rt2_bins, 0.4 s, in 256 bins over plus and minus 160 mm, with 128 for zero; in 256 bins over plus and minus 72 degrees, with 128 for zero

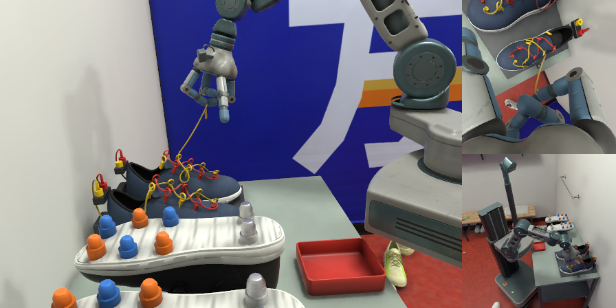R 607 178 228, 18 29 -94, 94 -32 8, 84, tips 0 -126 136, 8 0 129, 0 -23 98, -6 0 129. Base. Camera -122 708 433, 72 -60 -34, -66 -75 -7

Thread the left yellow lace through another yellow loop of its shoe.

0 126 101 180 110 104 129 122 128 128 128 128 128 128 128 128 128 128 128 128 128 128 128
